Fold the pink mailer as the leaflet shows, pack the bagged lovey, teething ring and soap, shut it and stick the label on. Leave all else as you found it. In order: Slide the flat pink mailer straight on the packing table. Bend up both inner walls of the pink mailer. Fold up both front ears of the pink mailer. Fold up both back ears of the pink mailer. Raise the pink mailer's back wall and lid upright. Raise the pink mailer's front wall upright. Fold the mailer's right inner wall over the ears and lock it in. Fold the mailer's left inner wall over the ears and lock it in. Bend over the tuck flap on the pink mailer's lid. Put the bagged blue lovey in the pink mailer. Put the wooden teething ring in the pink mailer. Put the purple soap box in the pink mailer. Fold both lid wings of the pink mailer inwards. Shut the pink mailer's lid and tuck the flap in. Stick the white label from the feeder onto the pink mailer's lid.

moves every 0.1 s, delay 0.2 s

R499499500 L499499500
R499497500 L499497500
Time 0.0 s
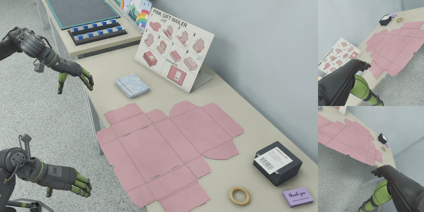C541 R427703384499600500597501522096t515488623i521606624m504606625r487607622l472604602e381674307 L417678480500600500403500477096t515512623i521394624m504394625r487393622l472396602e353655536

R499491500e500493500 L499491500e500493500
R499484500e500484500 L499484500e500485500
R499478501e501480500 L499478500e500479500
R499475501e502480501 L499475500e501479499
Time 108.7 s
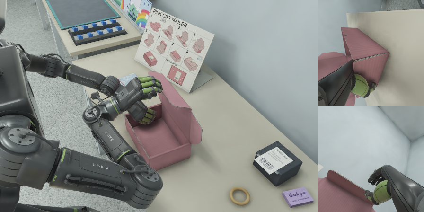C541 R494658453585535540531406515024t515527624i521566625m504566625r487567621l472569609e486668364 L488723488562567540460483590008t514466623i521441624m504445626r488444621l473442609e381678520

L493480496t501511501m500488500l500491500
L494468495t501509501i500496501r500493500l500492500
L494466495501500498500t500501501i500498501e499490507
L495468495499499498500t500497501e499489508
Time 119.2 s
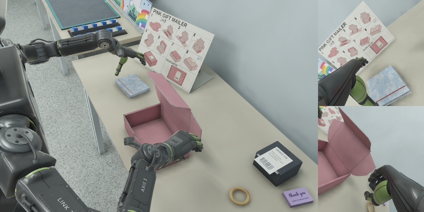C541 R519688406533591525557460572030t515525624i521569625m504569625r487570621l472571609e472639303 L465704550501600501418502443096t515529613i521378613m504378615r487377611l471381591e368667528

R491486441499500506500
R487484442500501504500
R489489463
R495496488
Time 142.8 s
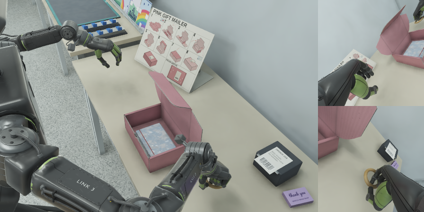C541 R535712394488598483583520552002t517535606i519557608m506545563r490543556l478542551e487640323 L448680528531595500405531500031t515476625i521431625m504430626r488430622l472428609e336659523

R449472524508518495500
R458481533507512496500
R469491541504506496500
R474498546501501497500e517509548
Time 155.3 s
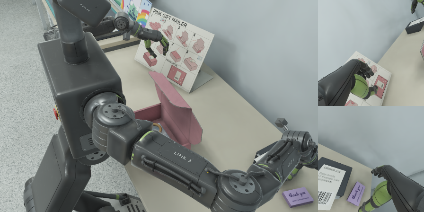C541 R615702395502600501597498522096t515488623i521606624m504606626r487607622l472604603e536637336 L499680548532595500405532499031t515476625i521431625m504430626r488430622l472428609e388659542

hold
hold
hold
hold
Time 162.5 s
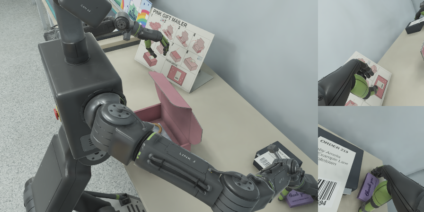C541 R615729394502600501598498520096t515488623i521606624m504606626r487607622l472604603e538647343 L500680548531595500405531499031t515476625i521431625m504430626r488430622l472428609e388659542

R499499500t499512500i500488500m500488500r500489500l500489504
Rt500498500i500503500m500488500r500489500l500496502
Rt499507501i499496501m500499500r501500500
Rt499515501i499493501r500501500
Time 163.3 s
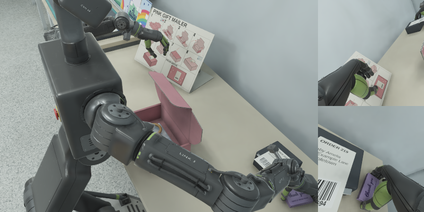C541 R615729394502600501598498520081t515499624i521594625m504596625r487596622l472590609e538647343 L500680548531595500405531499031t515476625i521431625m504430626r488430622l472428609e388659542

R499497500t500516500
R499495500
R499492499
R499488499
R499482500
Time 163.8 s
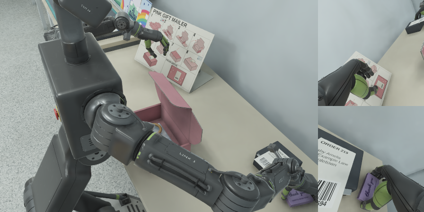C541 R615728394502600501598498521081t515500624i521594625m504596625r487596622l472590609e538647342 L500680548531595500405531499031t515476625i521431625m504430626r488430622l472428609e388659542

R499477500
R499473499
R499470499
R499478500
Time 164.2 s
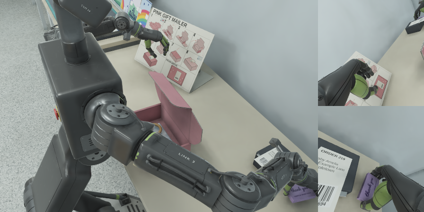C541 R615720394502600501598498520081t515500624i521594625m504596625r487596622l472590609e538644340 L500680548531595500405531499031t515476625i521431625m504430626r488430622l472428609e388659542

R499490500
hold
hold
hold
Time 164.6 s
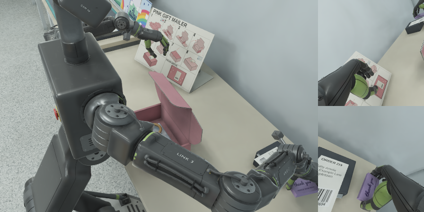C541 R615713394502600501598498520081t515500624i521594625m504596625r487596622l472590609e537641338 L499680548531595500405531499031t515476625i521431625m504430626r488430622l472428609e388659542

B495500500
B485501500
B471503499
B458504499
B448505499
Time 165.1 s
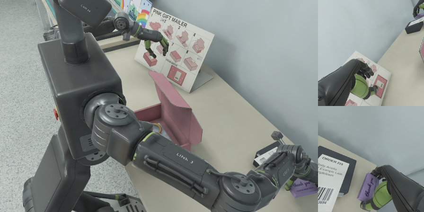C541 R614714394501600500598498521081t515500624i521594625m504596625r487596622l472590609e534640337 L498681547531595500405531499031t515476625i521431625m504430626r488430622l472428609e385659541

B443505499
B441505498
B442505498
B446505499
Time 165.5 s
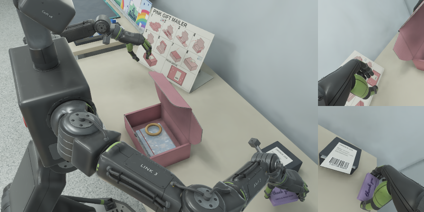C541 R592712385502600501598498520081t515500624i521594625m504596625r487596622l472590609e514640328 L477680539532595500405532500031t515476625i521431625m504430626r488430622l472428609e365659533

Rt501515501i499490500 B454504499
B464503499
B476502499
hold
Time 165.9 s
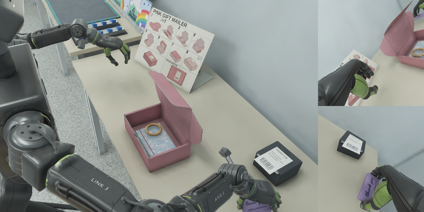C541 R569712376502600501598498520081t515500624i521594625m504596625r487596622l472590609e491641321 L455680530532595500405532500031t515476625i521431625m504430626r488430622l472428609e344659526

hold
hold
hold
hold
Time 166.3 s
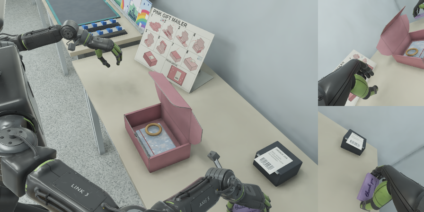C541 R563712374502600501598498519081t516499624i521594625m504595625r487596622l472590609e485641319 L449680528532595500405532500031t515476625i521431625m504430626r488430622l472428609e338658524

hold
hold
hold
hold
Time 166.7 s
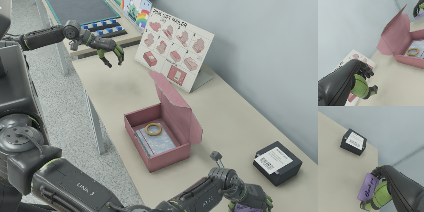C541 R564713374502600501598498519081t516499624i521594625m504595625r487596622l472590609e485640318 L450680528531595500405531500031t515476625i521431625m504430626r488430622l472428609e338659524

hold
R477491512498496497500
R455483524497491495500
R447481530498492495500
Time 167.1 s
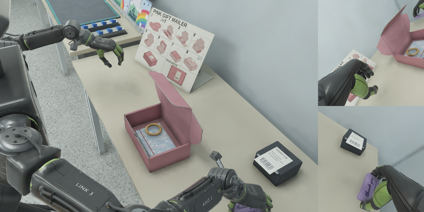C541 R564713374502600501598498520081t516499624i521594625m504595625r487596622l472590609e485641319 L450680529531595500405531500031t515476625i521431625m504430626r488430622l472428609e338659524

R448484532498494497500t499516501i500491501
R449485534499496498500
R450487535500497498500e505500507
R451488537500498498500e510502515
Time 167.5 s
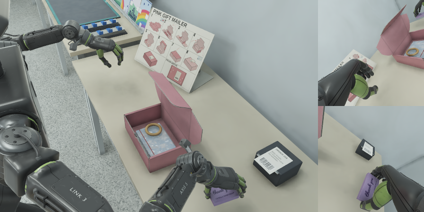C541 R544706386509600498595492530081t516499624i521594625m504595625r487596622l472590609e482639313 L449680528532595500405532500031t515476625i521431625m504430626r488430622l472428609e338659524

R454489539499498499500e515504524
R460492542499497500500e518506533
R466496545500496500500e518508540
R470499549500494501500
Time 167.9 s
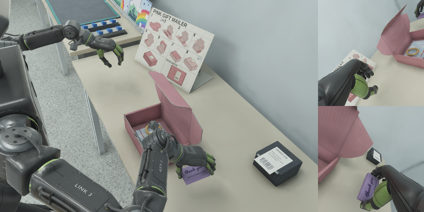C541 R523701403512599497594489534081t515499624i521594625m504595625r487596622l472590609e486641319 L450680529531595500405531500031t515476625i521431625m504430626r488430622l472428609e338659524

R472500550500492503500
R473502551501491504500e511508546
R473504551501490505500e508507546
R473506553501488505500e505507546
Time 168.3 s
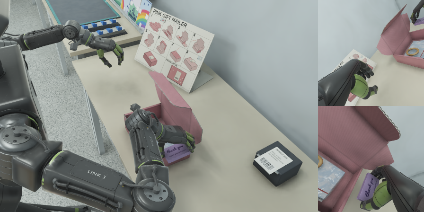C541 R509700424511599498590491542081t515499624i521594625m504595625r487596622l472590609e493645338 L450681529531595500405531500031t515476625i521431625m504430626r488430622l472428609e338659524

R475507550502488506500e501508542
R485505530501493504500e500504525
R495501508501498501500
hold
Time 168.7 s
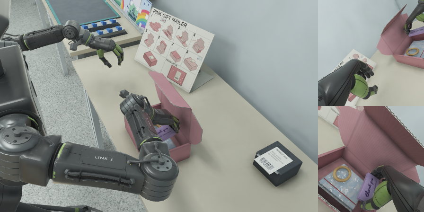C541 R497703448503600501583498556081t515499624i521594625m504595625r487596622l472590609e496648358 L450681529531595499405531500031t515476625i521431625m504430626r488430622l472428609e338659524

hold
hold
hold
R501516500
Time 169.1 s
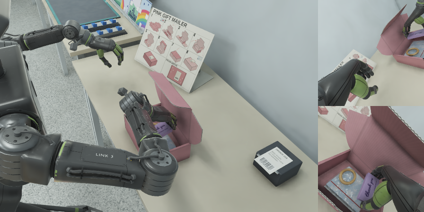C541 R496704450502600501582498558081t515499624i521594625m504595625r487596622l472590609e496648360 L450680528531595500405531500031t515476625i521431625m504430626r488430622l472428609e338659524

R502533499
R502536498
R501528499
R499520499
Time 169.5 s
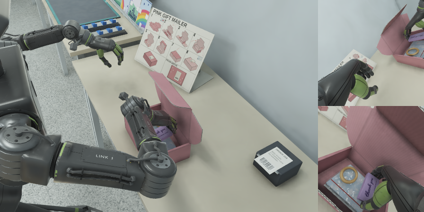C541 R497711450502600501582498558081t515499624i521594625m504595625r487596622l472590609e494652360 L450681529531595499405531500031t515476625i521431625m504430626r488430622l472428609e338659524

R499513499
R500505499e500500502
hold
hold
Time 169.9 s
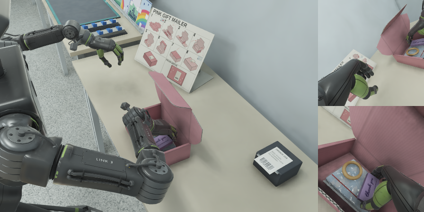C541 R497721450502600501582498558081t515499624i521594625m504595625r487596622l472590609e492658361 L450680529531595500405531500031t515476625i521431625m504430626r488430622l472428609e338659524

hold
R500499498
hold
R500499498
R500499498
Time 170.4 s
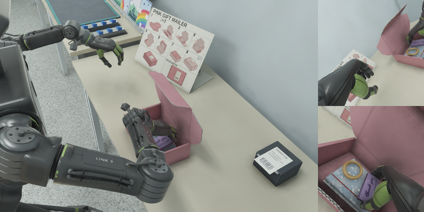C541 R497722450502600501582498558081t515499624i521594625m504595625r487596622l472590609e493657361 L450680529531595499405531500031t515476625i521431625m504430626r488430622l472428609e338659524

R500499498
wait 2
Rt500511501i500492501m501498500r500498500
Rt500504500i500497500m500499500r500499500
Rt500499500i500501500m500501500r500501500l500501500
Rt500497500i500504500m500503500r500504500l500503499
Rt500496500i500505500m500505500r500506500l500505498
Rt500496500i500505500m500505500r500504500l500508496
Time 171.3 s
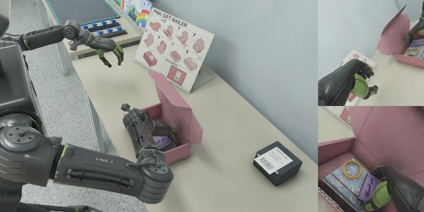C541 R497722450502600501582498558084t515497624i521596625m504596625r487597622l472591608e493657360 L450680529531595499405531500031t515476625i521431625m504430626r488430622l472428609e338659524

Rm500502500r500501500l500507497
hold
Ri500499500
R499496499
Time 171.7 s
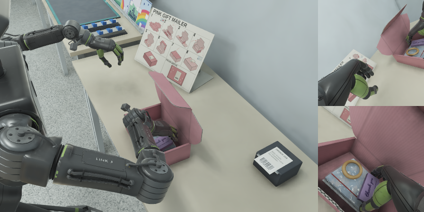C541 R497722450502600501582498558094t515493624i521601625m504601625r487601622l472598606e493657360 L450680529531595499405531500031t515476625i521431625m504430626r488430622l472428609e338659524

R499492499
R500484499
R500475499
R499463498
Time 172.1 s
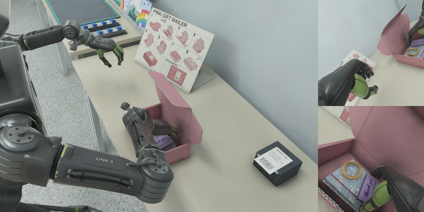C541 R497720450502600501582498558093t515493624i521600625m504601625r487601622l472600605e493657360 L450680529531595499405531500031t515476625i521431625m504430626r488430622l472428609e338659524

R499457498e507476500
R499471499
R499489499
hold
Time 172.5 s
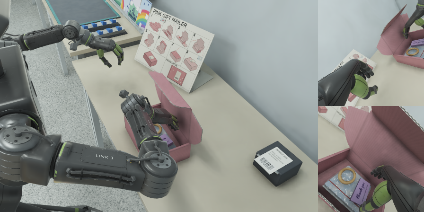C541 R497704450502600502582497558093t515493624i521600625m504601625r487601622l472600605e495649359 L450680529532595499405532500031t515476625i521431625m504430626r488430622l472428609e338659524

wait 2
Lt500504501i500495502m500498500
Lt500515502i500485503m500489502r499494501l500498500
Lt500527501i500473501m500476502r499484502l499490500
Lt500530498i500474498m500470500r500476502l499477497
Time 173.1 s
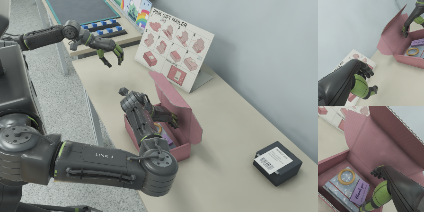C541 R497703450502600501582498558093t515493624i521600625m504601625r487601622l472600605e496648360 L450680529531595499405531500033t515477625i521429626m504430626r488430622l472428609e338659524

Lt500521496i500481496m500476498r500472499l499476496
Lr500480498l501480493
Lt500504499r500489498
hold
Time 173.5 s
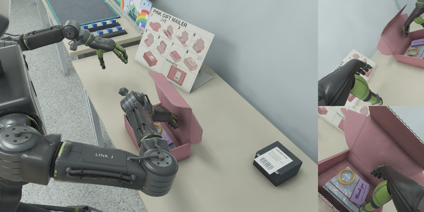C541 R497704450502600501582498558093t515493624i521600625m504601625r487601622l472600605e496648360 L450680529531595499405531500095t515508624i521398626m504398627r487404624l471406607e338659524

hold
hold
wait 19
R503489474505506502500t500513500i500486500m500488500r500488500l500490504 L507481489488504502500t500483501i500511500m500512499r500512500l500508505
R506480450510513505500 L514464479475509505500
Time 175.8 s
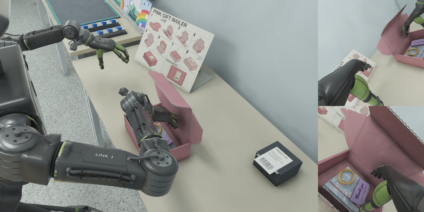C541 R497704450502600501582498558093t515493624i521600625m504601625r487601622l472600605e496648360 L450680529531595499405531500096t515512623i521396625m504394626r487393622l472396602e338659524

R511477439514516508500t500512500i500488500m500488500r500488500l500492503 L517466479470508504500t500486501i500511500m500511500r500511499
R516477439517516512500t500512500i500487500m500488500r500488500l500487501e479489422 L518482485468503502500t500488500i500511500m500512500r500511500l500506503
R521478443520516517500t500513500i500487500m500488500r500488500l500486501e470483421 L523495493467495503500t500486500i500512500m500512500r500512500l500507503
R525479448523515523500t500511500i500488500m500488500r500488500l500488500e462482427 L531502499466488507500t500488500i501511500m500512500r500512500l500508502
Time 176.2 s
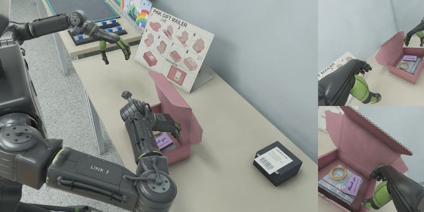C541 R500697434496599514590497544067t515506624i521586625m504589625r487589622l472590609e493647339 L455670521525592469404527501074t515496624i521408625m504406625r487406622l472404606e346648531

R530478464524509519500t500510500i500495500m500493500r500495500l500496500e467485449 L538506500472483510500t500490500i501512500m500512500r500512500l500514501
R536475484522504510500t500502500i500497500m500495500r500495500l500496500e481488473 L543507497483481511500t500493500i500507500m500512500r500512500l500512500
R549473504520498500500t500503500m500496500r500496500 L549509492494479510500t500496499m500501500r500506500l500510500
R563471518518494493500t500503500i500497500m500499500 L554511488501477507500t500502500i500502500m500501500l500502500
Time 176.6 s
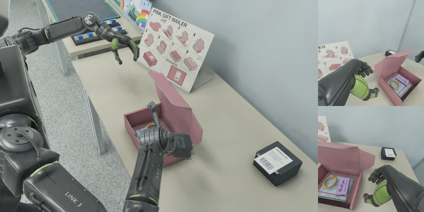C541 R510687414476584548596513526038t515520624i521572625m504574625r487575622l472575609e479640309 L468669518525570433404512476044t515481625i521423626m504422625r487421622l472416609e360658532

R549478517512494493500t500501500i500499500m500499500 L540506490503482503500t500495499i500505499m500502499r500502500l500504500
R520490508t500501500 L516500495t500501500i500502500m500501500r500502500l500501500
R501496502501500498500 Lt500494499i500504500m500502500l500503500
R495498500 L496498499501499499500t500501500i500499500m500500501l500501500
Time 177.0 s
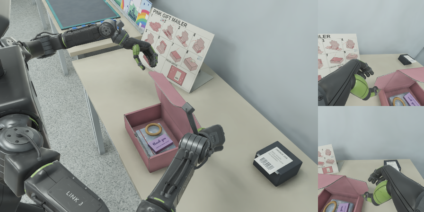C541 R533676419475571566594501533033t515523625i521570625m504571625r487571622l472573609e481640312 L489674514535570438414499449035t515478624i521429625m504427625r487428622l472424609e376662532

Lt500495500i500503500m500502500l500501500
Lt500502501i500499500
Li500499500
L500499500
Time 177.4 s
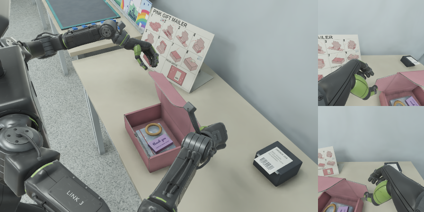C541 R533675419477571567594499533033t515523625i521570625m504571625r487571622l472573609e481640313 L489673514537571440415500447030t515475624i521431625m504428625r487429622l472427609e376662531

hold
R497499501 L498498500
hold
hold
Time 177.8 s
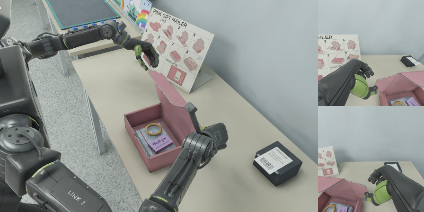C541 R534676419477571567594500533033t515523625i521570625m504571625r487571622l472573609e482640313 L490673514537571440415500447032t515476625i521430625m504429625r487429622l472427609e376662531

hold
R499500501t500502500i500499500m500499500r500498500l500499500 L500500499t500498500i500501500m500501500r500501500l500501500
R497506506t500504499l500498500 L504506493500501500500t500496499r500502500l500502500
R495514512500499500500t501510498i500495499m500497499 L507512487t501491498i500504499m500502499l500502500
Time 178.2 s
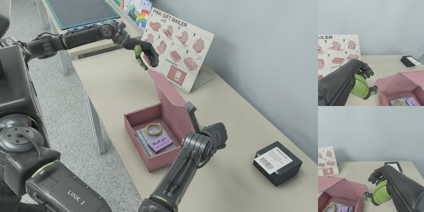C541 R533676420477571567594500533033t515523625i521570625m504571625r487571622l472573609e482640313 L490673514537571440415500447032t515476625i521430625m504429625r487429622l472427609e376662531

R494517515t500503500i500499500m500499500 L509515486t500497500i500501500m500501500
R494515515t500507499i500497500m500498500 L508515486t500495499i500503500m500501500
R494514514t499495501i500502501m500500501 L507515486t499505501i500499501
R494513512 L506513487
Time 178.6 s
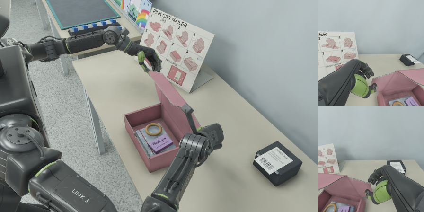C541 R532682425476571567594500534024t516529624i521567625m504569625r487569622l472571609e483643316 L493679509537571439415500448024t516470624i521432625m504431625r487431622l472429609e379665530

R496507508 L503508492
L500502497
hold
hold
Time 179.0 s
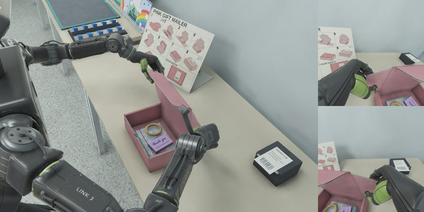C541 R530687430476571567594500534028t515526624i521568626m504569626r487569622l472571609e485646320 L496684505537571440415500448028t515474624i521432626m504431625r487431622l472429609e382669527

hold
hold
R499498499
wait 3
Rt500505500i500494500m500494500r500495500l501494500 Lt500495500i500506500m500504501r500505500l500505500
hold
Rt500505500i500493499m500494499r500495500l500495500 Lt500495500i500507500m500505500r500505500l500505500
Rt500504500i500493499m500494499r500495500l500494500 Lt500496500i500507500m500506500r500505500l500505500
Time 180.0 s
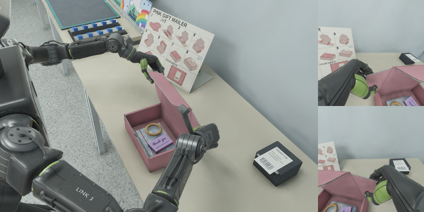C541 R530687429476571567594500534026t515526624i521567626m504567626r487568622l472569610e485646320 L496684505537571440415500448026t515474624i521433626m504432625r487433622l472430609e382669527

Rt500504500m500494500r500495500l500494500 Lt500496500i500506500m500506500r500505500l500506500
Rt500504500i500496500r500495500l500494500 Lt500496500i500507500m500506500r500505500l500506500
Rt500504500i500496500m500495500r500494500l500494500 Lt500495500i500507500m500506500r500505500l500506500
Rt500505500m500494500r500494500l500494500 Lt500495500i500506499m500506499r500505500l500506500
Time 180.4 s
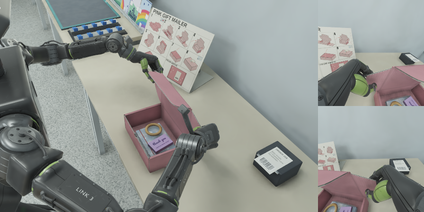C541 R530687429476571567594500534011t515532624i521558625m504559625r487561622l472561610e485646320 L496684505537571440415500448012t515467624i521442626m504440626r487440622l472437609e382669527

Rt500505500i500496500m500495500r500494500 Lt500495500m500506500r500506500l500506500
Rt500505500i500496501m500496500 Lt500499500i500503499m500501500r500507500l500506500
Rt500503499i500501500m500499499r500498499l500496500 Lt501494498i500505499m500500499r500502499l500506500
Rt501507497i500499498m500498498r501498499 Lt501489496i499507498m500501498r501502499
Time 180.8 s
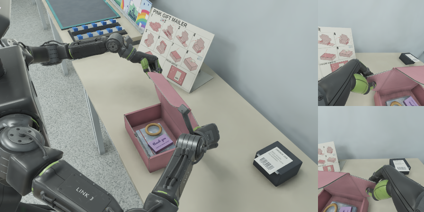C541 R530687429476571567594500534002t515537625i521554625m504553626r487554622l472554610e485646320 L496684505537571440415500448001t515463625i521448626m504447626r487445622l472445610e382669527

Rt501511496i500497498m500497498r501497499 Lt501487495i499507497r501502499
Rt501512496i500496498m500496498r501498499 Lm500502499r500502499
Lt501488496i499508497m500503499r500502499
hold
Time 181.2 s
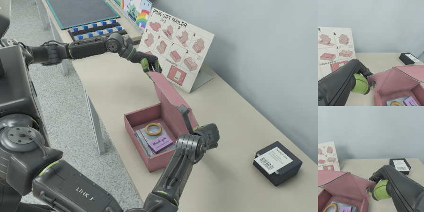C541 R530687429476571567594500534000t515538624i521553625m504553625r488553622l472550610e485646320 L496684505537571440415500448000t515462624i521449626m504447625r487447622l472451610e382669527

Rr500498499
Ri499496499m500495498
hold
R496499499500504500500 L497499498500497500500
R492499499499510500500 L494499494500490500500
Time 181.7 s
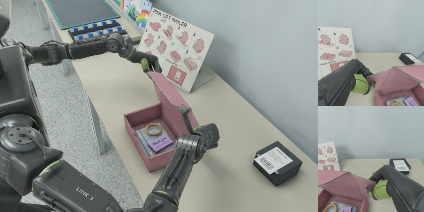C541 R530687429476571567594500534000t515539624i521553625m504553625r488553622l472550610e485646320 L496684505537571440415500448000t515462624i521449626m504448625r487447622l472451610e382669527

R487500498499517501500 L491499491500484500500
R484500498500522501500 L489500488500479500500
R482500500501525500500 L489500485500475499500
R480501502501527499500e501522516 L489500482500473499500
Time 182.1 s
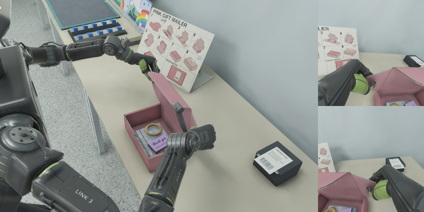C541 R528687429485571568598500521000t514539624i521552625m504553626r487554622l472550610e483649318 L494684504544571445423500437000t514462624i521449626m504448625r487447622l472451610e379671527

R479501504501527499500 L490500481499474499500
R479501506502525500500 L492500480499476499500
R479502508502522500500 L494501479500478499500
R480503509501519499500 L495501479500481498500
